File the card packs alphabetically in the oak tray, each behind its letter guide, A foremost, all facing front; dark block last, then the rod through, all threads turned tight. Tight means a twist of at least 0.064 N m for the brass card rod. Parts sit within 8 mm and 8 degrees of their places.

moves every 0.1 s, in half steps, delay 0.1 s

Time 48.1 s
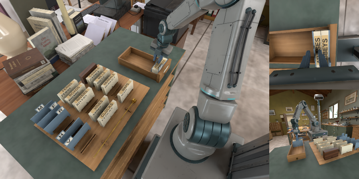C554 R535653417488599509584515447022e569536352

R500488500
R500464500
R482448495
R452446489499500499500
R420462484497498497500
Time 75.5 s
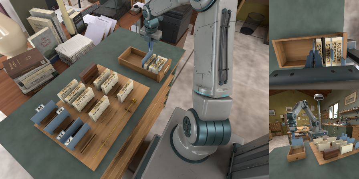C554 R526643432504600507584501446003e556540358

R508548503487500504500
R511534498492500500500
R515516492496500498500
R517504489499500499500
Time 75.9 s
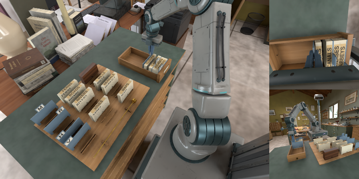C554 R528652432502600500584498446003e558546365

R517500489
R513500491500500500500
R507498496503500503500
R503500497508500512500
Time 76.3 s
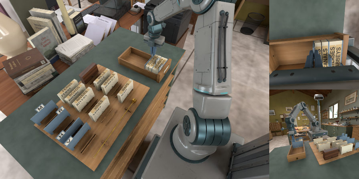C554 R531652430502600500584498446003e559545364

R501502499512500519500
R501504499512500519500
R500504500511500515500
R499504501505500509500
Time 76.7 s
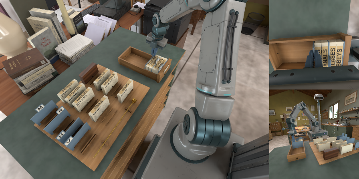C554 R531653430491599507584511447003e564542361

hold
hold
hold
R500498500500500500519
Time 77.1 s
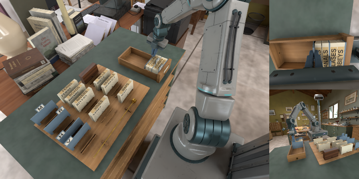C554 R531653430488599508583514447003e566542361

hold
R500500500
hold
R499496499
R499476499
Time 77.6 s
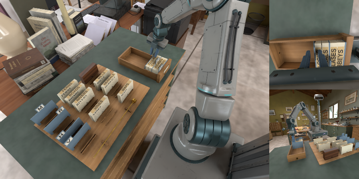C554 R531653430488599508583514447022e566542361

R494456497
R468446486
R438452470499500499500
R411472456
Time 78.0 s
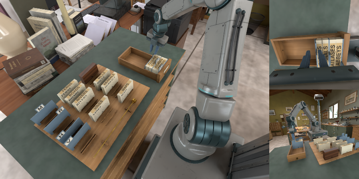C554 R529646429488599509583515447022e565539357

R400492450497498497522
R396502449497498497500
R393502449497500497500
R395502447497500497500
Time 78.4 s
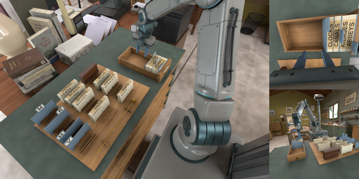C554 R509642419490599507584512447044e555536353

R395502447
R395504447497498497500
R393502449
R393502449499500496500
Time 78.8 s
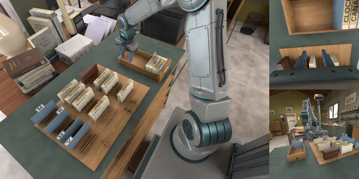C554 R488643408492600505584510447044e544536352

R395502447
R395504447497498497500
R396502449
R395502450499498499500
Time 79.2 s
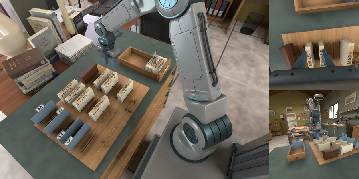C554 R466643396494600504585507448044e531540351

R393502449499500499500
R392504447497500497500
R393504449
R395502447499498499500
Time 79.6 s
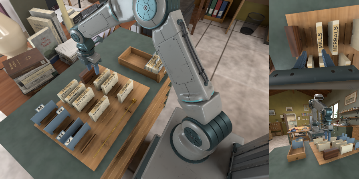C554 R444644385496600502585504448044e517546349

R395502447499498499500
R396502449499498499500
R403504453499498499500
R425502463499500499500
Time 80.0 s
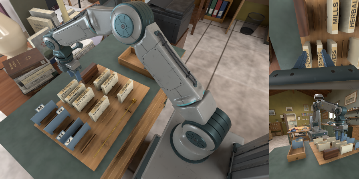C554 R423644374498600501586502449044e502556346

R450502475499500499500
R476500489
R493500495
hold
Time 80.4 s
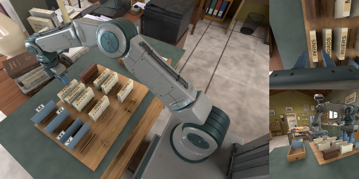C554 R411645368499600500586500449044e493564343

hold
hold
hold
R500520500
R500540503
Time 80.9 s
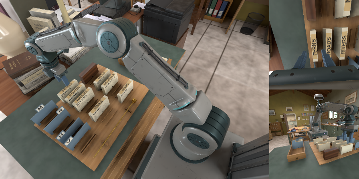C554 R411645368499600500586501449044e493563343

R501560501
R501564501
R501556499
R500540500
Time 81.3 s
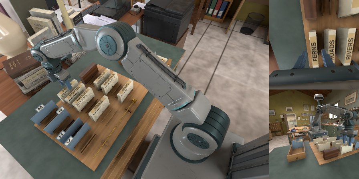C554 R411655369499600500586501449044e491567344

R500522500
hold
hold
R500500500500500500460
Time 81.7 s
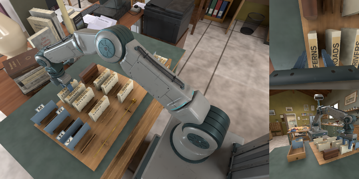C554 R411661369499600500586501449044e490570345

R500500500500500500460
R500500500500500500473
hold
R500496500
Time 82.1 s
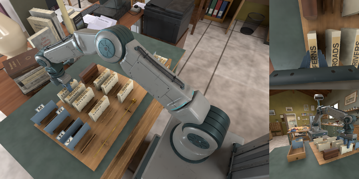C554 R411661369499600500586501449019e490570345

R500478500
R501454499
R506424497
R512404495
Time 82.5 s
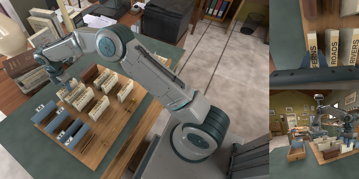C554 R411657369499600500586501449020e491568344

R527398500
R543406509501502499500
R567434526
R584466542
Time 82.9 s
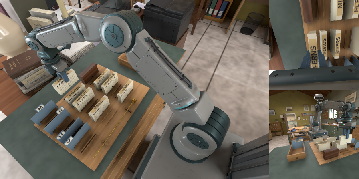C554 R416637369499600501586501449020e498556342

R595490554501500499500
R598500557
R597504555
R597506555501502499500e560474518
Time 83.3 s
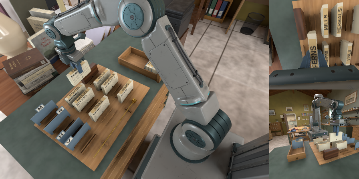C554 R435633379499600502586502448020e511546345

R597506555
R597504555503502497500
R597504555
R597506555
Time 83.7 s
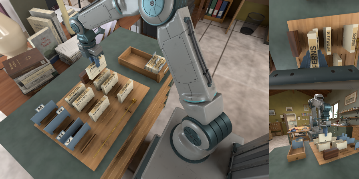C554 R454635391500600503585502448020e523541348

R597506555500500497500
R597504555
R595504554503500497500
R597506555
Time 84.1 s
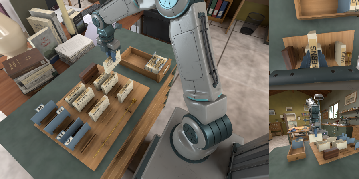C554 R474636402502600504585501448020e533538350

R597508555503502497500
R597512555
R594518552
R594524552503500497500
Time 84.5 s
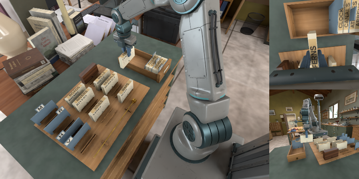C554 R494638414503600506585500447020e542537352

R591526549
R582526545504502499500
R564520534
R543514523
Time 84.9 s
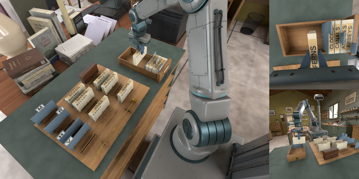C554 R512643425504600508584500446020e549539356

R521506511501500499500
hold
hold
hold
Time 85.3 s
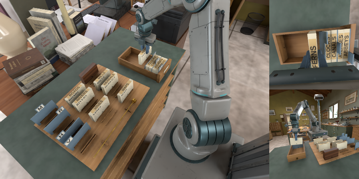C554 R518645428505600509584501446020e551540358

hold
R499510496
R497520494500498500500
R496524493
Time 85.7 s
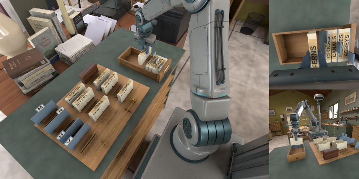C554 R518647427505600509584501446020e551540358

R496524496
R499530499497500503500
R501538501493500507500
R506544503490500507500
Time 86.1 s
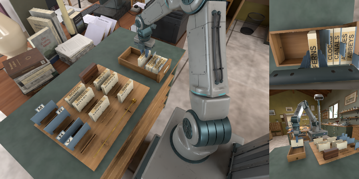C554 R517653427504600508585501447020e550542360

R508542500490500507500
R516530494
R523516487
R519504488
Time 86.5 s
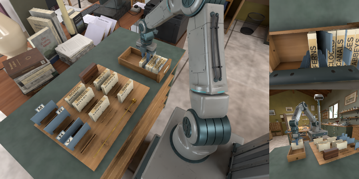C554 R520660427500600502585501447020e553547366

hold
R500504500
R497506503
hold
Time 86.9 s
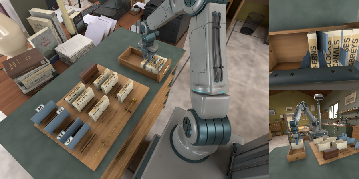C554 R521661426500600502585501447020e554546365

R499502501
hold
hold
R500502500500500500510
R500500500500500500505
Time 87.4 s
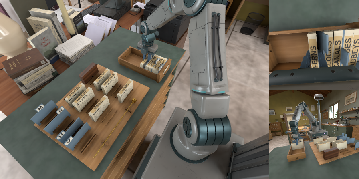C554 R521661426500600502585501447021e554547366

hold
hold
R497488497
R495466491
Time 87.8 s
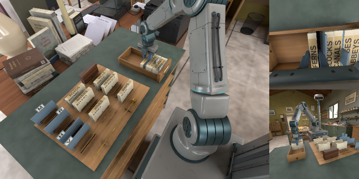C554 R521661426500600502585501447025e554547366

R488436481
R481410474
R467414457
R449442435501500499500
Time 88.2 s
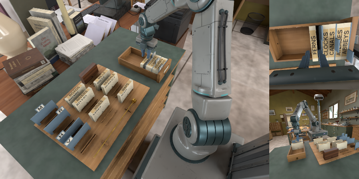C554 R518647422500600502585501447025e554541359

R433472415501500499511
R425488409503500497500
R426496408
R428498409503500497500
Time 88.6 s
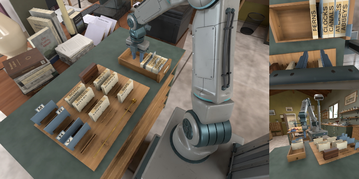C554 R505641404501600504585501447036e549532347

R428498409
R425498409503498497500
R425498409
R425498409501498499500
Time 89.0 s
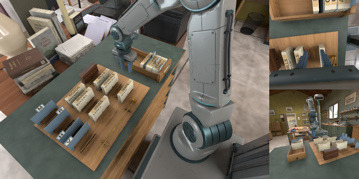C554 R490641385503600506585501447036e542529338

R426498410501500499500
R426498410503500497500
R425498409504500499500
R426498408504500499500
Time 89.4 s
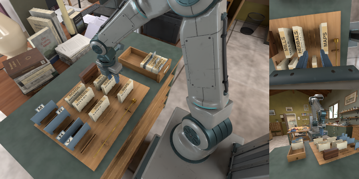C554 R475641366504600508585501448036e535528332

R428498409
R426498410501498499500
R425498409503498497500
R425498409
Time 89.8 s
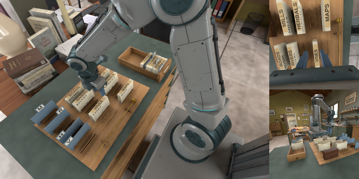C554 R460640347505599510585501448036e527529327

R425498409503500497500e447520486
R426498410
R425498409504498499500
R425498409
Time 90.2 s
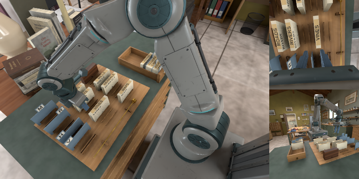C554 R444640328507599512585501448036e515533323

R426498410504498499500
R430498415
R440498425501500499500
R456498446
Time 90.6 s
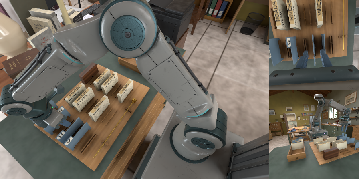C554 R430639309507599515586501449036e503539316

R474500469
R489500488
R497500497
hold
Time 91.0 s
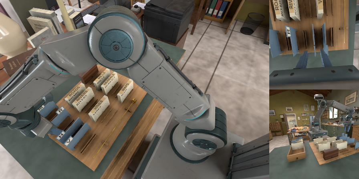C554 R425639303508599515586501449036e497543313

hold
R500516500
R501534499
R500550497
R500554497500498500500
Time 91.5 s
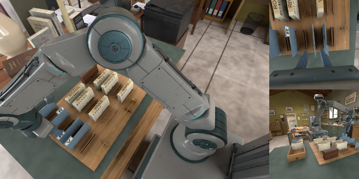C554 R425643303508599515586501448036e496544313

R500548500
R500536500
R500518500
hold
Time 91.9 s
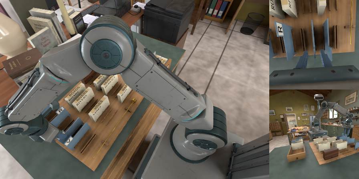C554 R425652303508599515586501449036e492548313

hold
R501500501500500500464
R500500500
hold
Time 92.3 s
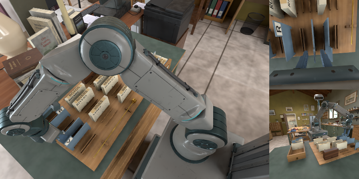C554 R425653303507599515586501449025e492548313

hold
R500496500
R500476500
R504454507
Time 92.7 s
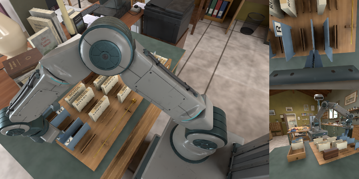C554 R425652303508599515586501449003e492548313

R521446535
R541454566501502499500
R557470586
R564482593503500497500
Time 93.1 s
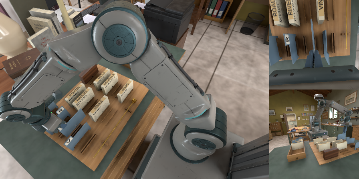C554 R430643311508599515586501449003e499542315

R565490598
R565492598
R565492598501502499500
R565492598
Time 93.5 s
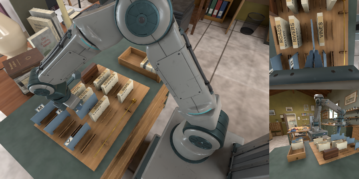C554 R443641332509598517586501449003e510535321

R564492596503502497500
R565492598
R565492598
R565492598501500499500
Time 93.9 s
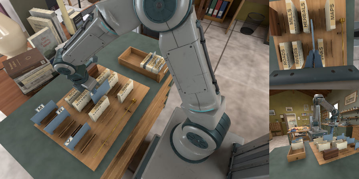C554 R456639352510598518585501448003e520531326

R564492596503500497500e538494527
R562492598
R564492596503502500500
R564492596503502500500
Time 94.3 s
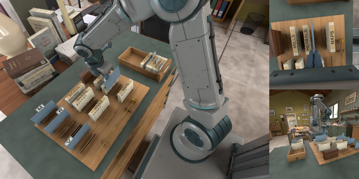C554 R469638373511598519585500448003e528530331

R566494596
R569496594503500497500
R575498588
R580500584503502497500
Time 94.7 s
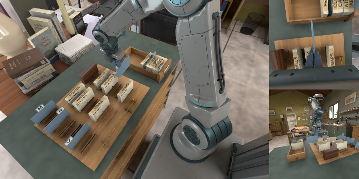C554 R483637392512597521585501447003e534530336

R583502582
R586504579504500499500
R584504575504500499500
R579504569
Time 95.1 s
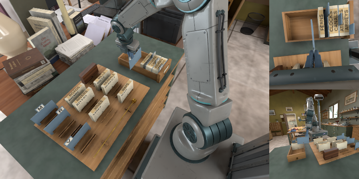C554 R500637409513597522585501447003e540531341

R561504555
R542504537501500499500
R521500516
hold
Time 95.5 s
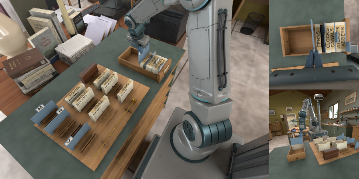C554 R511638420514596523585501447003e544532346

hold
R500500500
R500502500
R499510499
R496518496499500501500
